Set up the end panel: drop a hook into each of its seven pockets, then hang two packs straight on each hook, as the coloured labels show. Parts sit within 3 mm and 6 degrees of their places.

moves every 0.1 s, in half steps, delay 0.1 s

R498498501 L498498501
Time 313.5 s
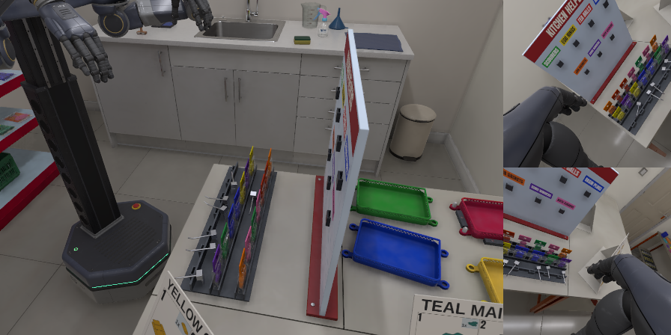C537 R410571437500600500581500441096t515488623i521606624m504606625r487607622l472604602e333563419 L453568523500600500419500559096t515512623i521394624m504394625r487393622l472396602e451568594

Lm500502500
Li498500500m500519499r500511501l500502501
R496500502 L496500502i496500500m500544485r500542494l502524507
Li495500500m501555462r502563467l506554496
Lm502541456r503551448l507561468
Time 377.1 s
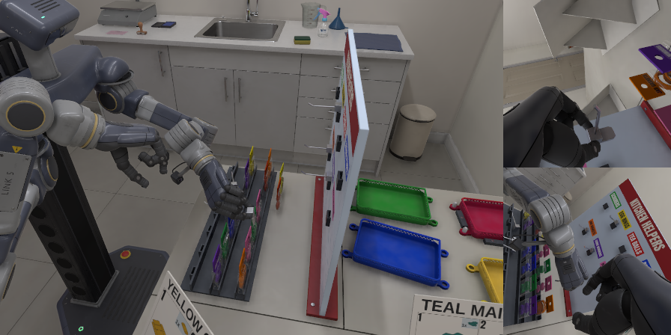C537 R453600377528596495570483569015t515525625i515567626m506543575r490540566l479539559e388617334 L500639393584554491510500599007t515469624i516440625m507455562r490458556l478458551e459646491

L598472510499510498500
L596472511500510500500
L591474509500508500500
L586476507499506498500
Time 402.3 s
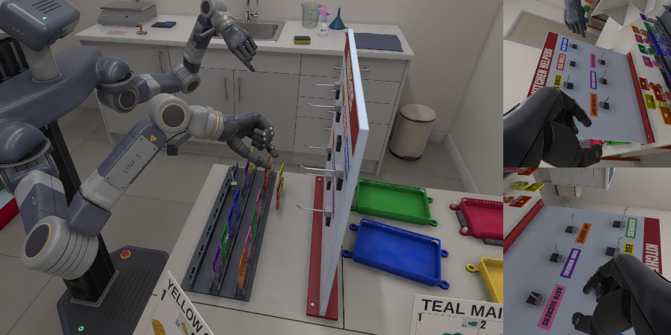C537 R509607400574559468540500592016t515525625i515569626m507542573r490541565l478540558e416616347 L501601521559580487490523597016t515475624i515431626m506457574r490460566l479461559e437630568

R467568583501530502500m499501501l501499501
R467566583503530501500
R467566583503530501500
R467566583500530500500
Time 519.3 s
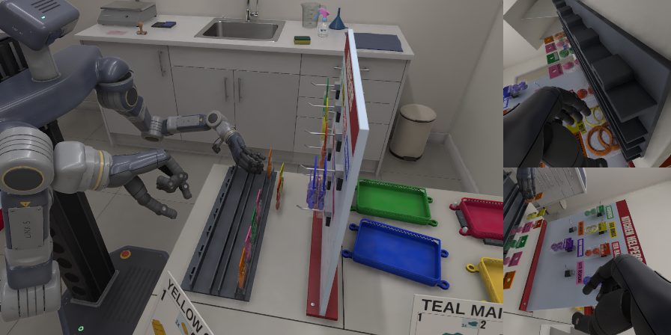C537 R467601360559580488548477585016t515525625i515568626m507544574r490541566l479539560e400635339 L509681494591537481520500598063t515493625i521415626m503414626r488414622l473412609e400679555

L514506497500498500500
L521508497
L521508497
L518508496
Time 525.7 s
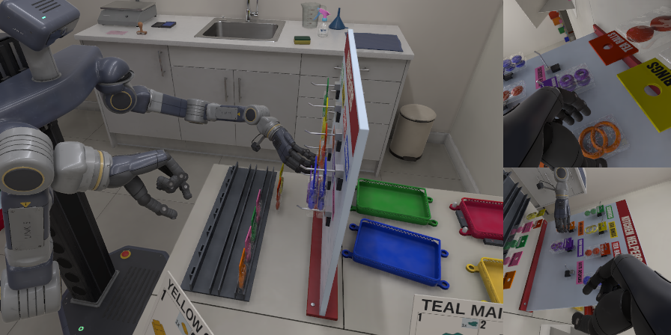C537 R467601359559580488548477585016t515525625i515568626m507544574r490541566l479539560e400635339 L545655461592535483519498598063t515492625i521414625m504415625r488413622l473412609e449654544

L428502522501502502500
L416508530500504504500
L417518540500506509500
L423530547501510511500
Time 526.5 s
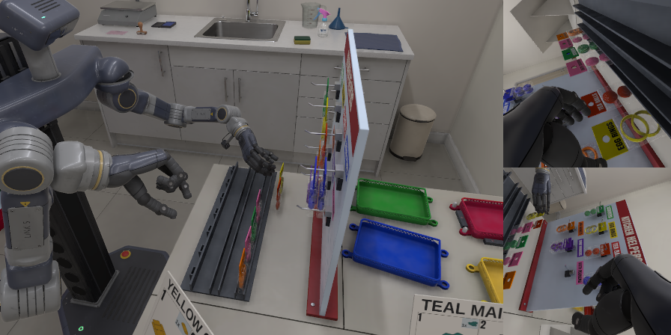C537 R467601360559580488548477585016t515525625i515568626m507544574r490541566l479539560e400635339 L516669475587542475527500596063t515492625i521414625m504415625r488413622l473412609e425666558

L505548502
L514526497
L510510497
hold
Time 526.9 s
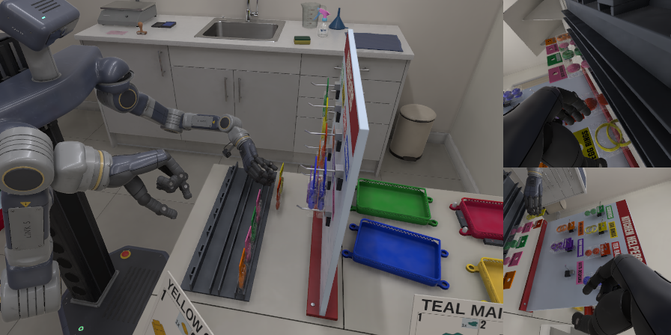C537 R467601359559580488548477585016t515525625i515568626m507544574r490541566l479539560e400635339 L518678475586543475528500596063t515492625i521414625m504415625r488413622l473412609e422670556

hold
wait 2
L509502500
L516506497
L520508495
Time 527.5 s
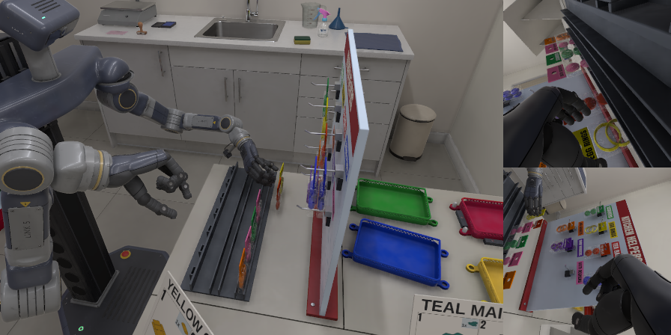C537 R467601360559580488548477585016t515525625i515568626m507544574r490541566l479539560e400635339 L519678475586543475528500596063t515492625i521414625m504415625r488413622l473412609e423670555

L520508495
L516508497
L512506497
L505502497
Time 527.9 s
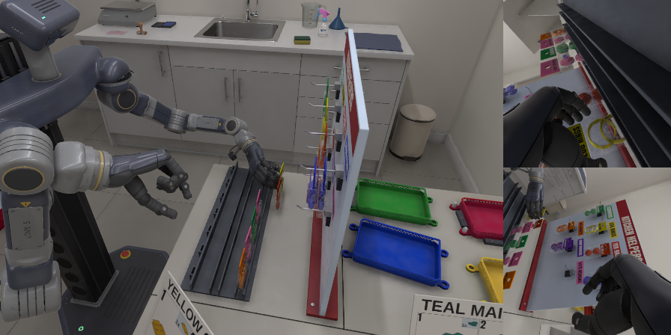C537 R467601359559580488548477585016t515525625i515568626m507544574r490541566l479539560e400635339 L523680473586544475528500596063t515492625i521414625m504415625r488413622l473412609e426670553

hold
L498500501498500501500
hold
hold
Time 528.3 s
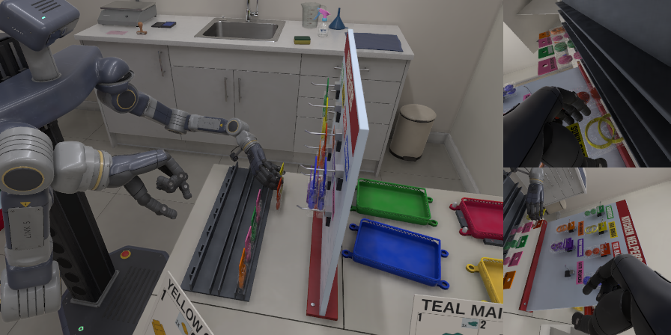C537 R467601360559580488548477585016t515525625i515568626m507544574r490541566l479539560e400635339 L524681473586544475528500596063t515492625i521414625m504415625r488413622l473412609e427670553

L498498501t500497500i500505500m500504500r500503500l499504500
Lt500496500m500505500r500504500l499505500
Lt500496500r500505500
Lt500500499i500501500m501500500
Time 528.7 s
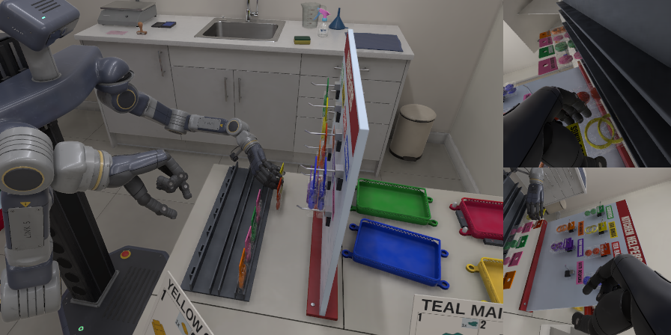C537 R467601360559580488548477585016t515525625i515568626m507544574r490541566l479539560e400635339 L524681473586544475528500596056t515490625i521419625m504418625r488416622l472416609e427670553

Lt500496500i500503500m500501500
Lt500493500i500505500m500502500
L498496501m500503500r500504500l500504500
L498480501t501493500i500505500m500503500r500507500l500507500
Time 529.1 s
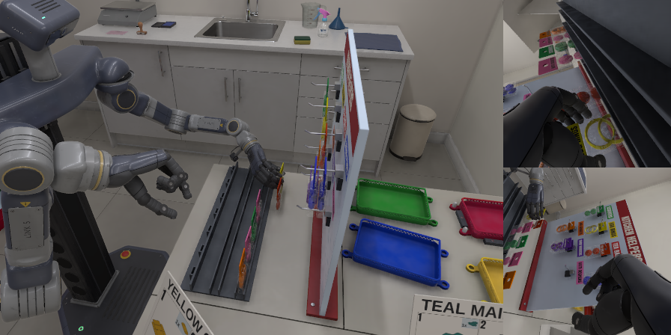C537 R467601360559580488548477585016t515525625i515568626m507544574r490541566l479539560e400635339 L524681473586544475528500596053t515488625i521420625m504419625r488419622l472417609e427670553

L498460501r500507500
L498446501t500496500i500504500l500504500
L499434498t499497500i500502500l501500500
L499418494m500501500
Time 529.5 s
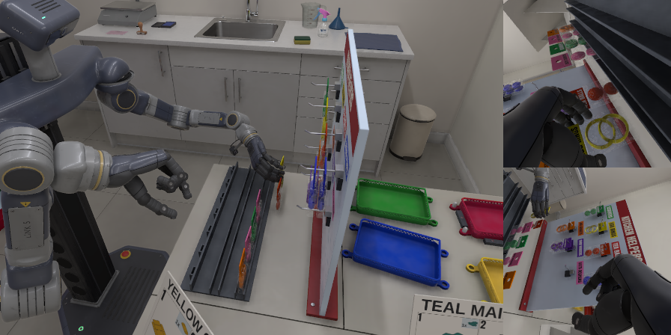C537 R467601360559580488548477585016t515525625i515568626m507544574r490541566l479539560e400635339 L524672473586544475528500596052t516488625i521421626m504421625r488426622l472423609e429666555

L499406485t499498500
L499398476500498500500i500501500m500500499
L500394469500496500500
L500394462500496500500t499498499
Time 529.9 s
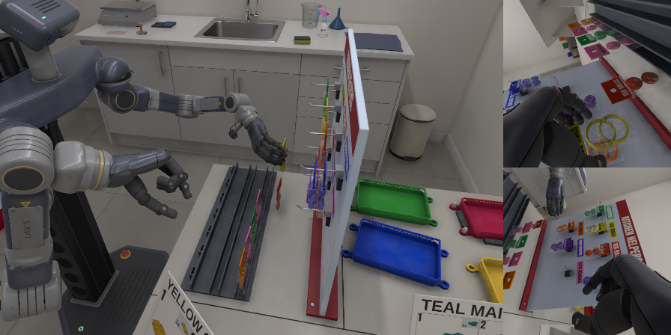C537 R467601360559580488548477585016t515525625i515568626m507544574r490541566l479539560e400635339 L525651469586544476527500596052t515488625i521421626m504421625r488426622l473422609e437655557

L500396458499496498500m500500501
L500398455499496498500t500499500i500501500
L501398453500496500500m500501500
L501398453500494500500
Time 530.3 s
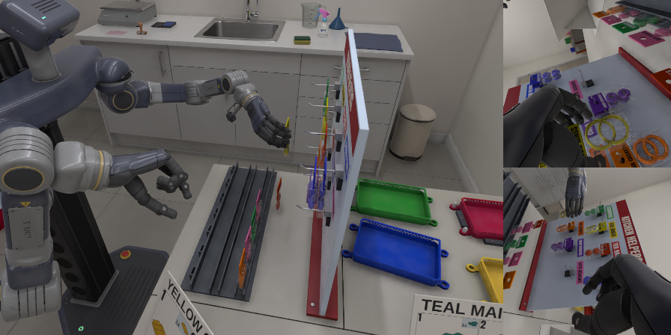C537 R467601360559580488548477585016t515525625i515568626m507544574r490541566l479539560e400635339 L525629459587544478524500597053t515489624i521421626m504420626r488426622l473422609e449639554

L502402454
L509410460499496498500
L517426467t500497500
L525458479
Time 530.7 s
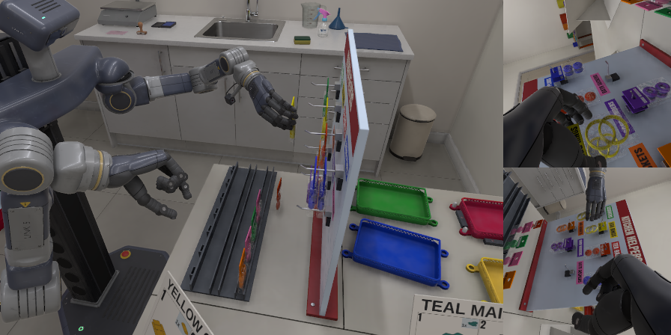C537 R467601359559580488548477585016t515525625i515568626m507544574r490541566l479539560e400635339 L526611451588544481521500598053t515489625i521421626m504421625r488426622l473422609e457622545

L529486490
L518498500
hold
hold
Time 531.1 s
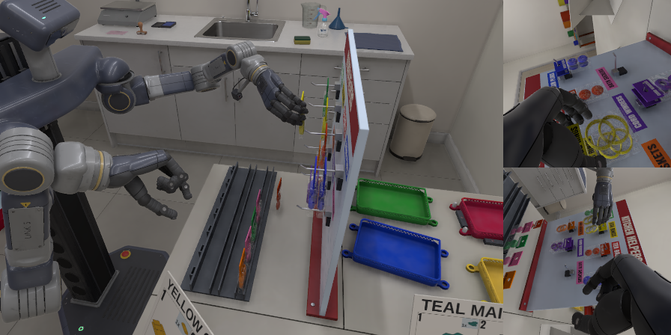C537 R467602359559580488548477585016t515525625i515568626m507544574r490541566l479539560e400635339 L532606447588544481521500598053t515489625i521421626m504421625r488426622l473422609e460618540

hold
L498500501
hold
L502498499502498504500
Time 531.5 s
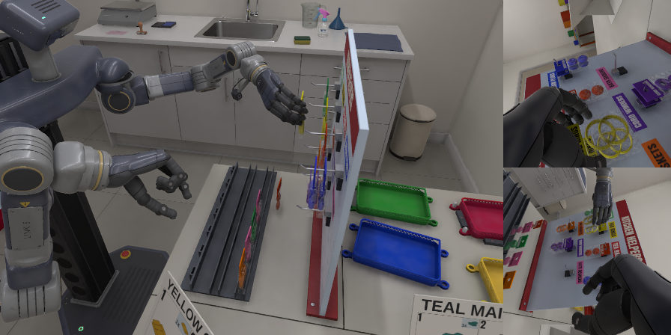C537 R467601359559580488548477585016t515525625i515568626m507544574r490541566l479539560e400635339 L532606447588544481521500598053t515489625i521421626m504421625r488426622l473422609e460618540

L510498497502498508500
L515500495501498511500
L518504496502500508500
L521506497502500504500
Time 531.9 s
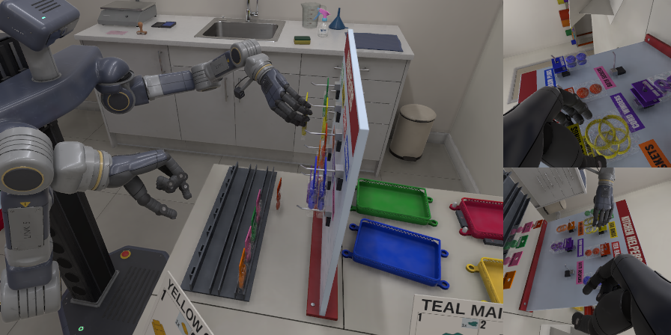C537 R467601359559580488548477585016t515525625i515568626m507544574r490541566l479539560e400635339 L535606446585549483520500598053t515489625i521421626m504421625r488426622l473422609e461616537

L522508496
L522508496
L522506496
L519504498
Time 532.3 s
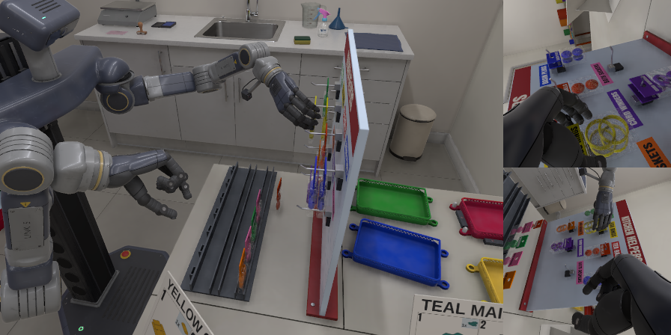C537 R467601359559580488548477585016t515525625i515568626m507544574r490541566l479539560e400635339 L540608445585550483520500598053t515489625i521421626m504421625r488426622l473422609e462616533

L509504500
hold
hold
hold
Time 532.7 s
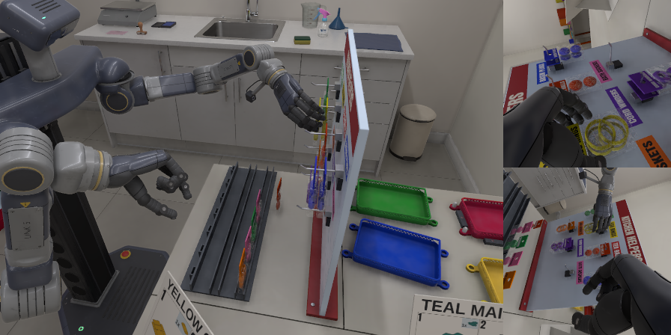C537 R467601359559580488548477585016t515525625i515568626m507544574r490541566l479539560e400635339 L542609445585550483520500598053t515489625i521421626m504421625r488426622l473422609e463617531

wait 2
Ri500501500
Rt500497500i500506501m499500504r500499501
Rt500485501i500516501m499502519r500497512l501499504
Rt500473500i503527500m497522541r498508537l501500525
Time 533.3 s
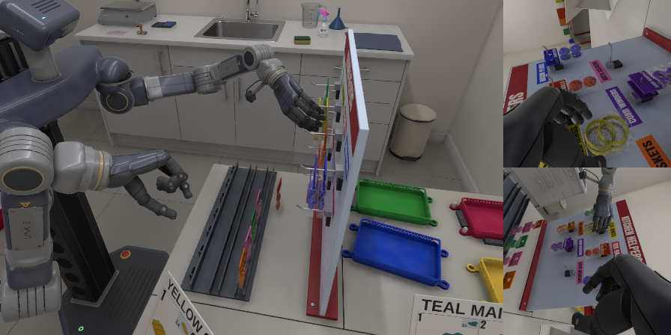C537 R467601359559580488548477585017t515524625i516570626m506543575r490540566l479539560e400635339 L542609445585550483520500598053t515489625i521421626m504421625r488426622l473422609e463617532

Rt500471499i503527499m497554545r497540553l497523545
Rt500477497i505521497m499553529r496565541l491558539
Rm501536509r498550518l493559518
Ri502505499m501518500r501526501l497537499
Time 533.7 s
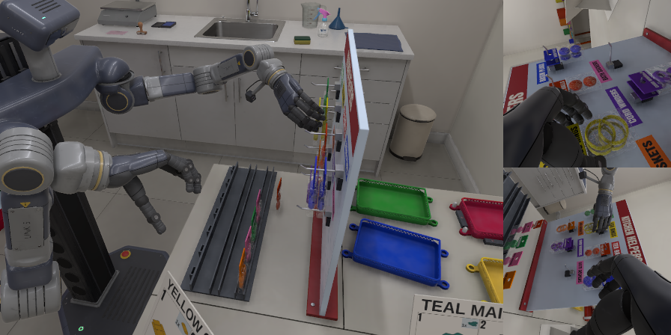C537 R467601359559580488548477585092t515491624i520603625m504594626r486587624l473576610e400635339 L542609445585550483520500598053t515489625i521421626m504421625r488426622l473422609e463617532

Rr501512498l500514495
Rr501509498l500508496
Rt500502501i500498501m500500499r500503499l500503498
Rt500513501i500487501m500490500r500491499l500491504 Lt500499500i500501500
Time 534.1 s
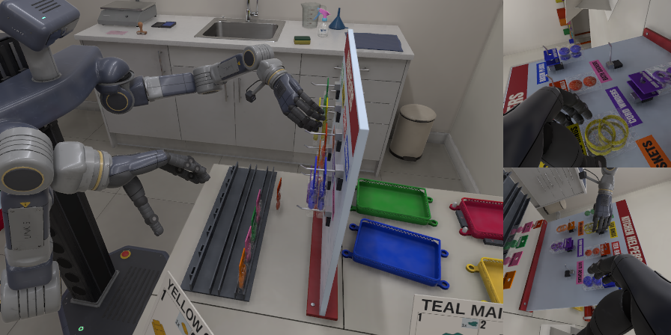C537 R467601359559580488548477585096t515488623i521606624m504606625r487606622l472602603e400635339 L542609445585550483520500598053t515489625i521421626m504421625r488426622l473422609e463617532

Rt500516501i500485501m500488500r500488500l500493504 Lt500501500i500499500m500499500
Rt500512500i500488500m500487500r500489500 Lt500502500i500498500m500498500r500498500l500498500
Rt500506500i500496500m500488500r500489500l501493503 Lt500503500i500497500m500497500r500496500l500496500
Ri500495500m500495500r500495500l500495502 Lt500504500i500496500m500496500r500495500l500495500
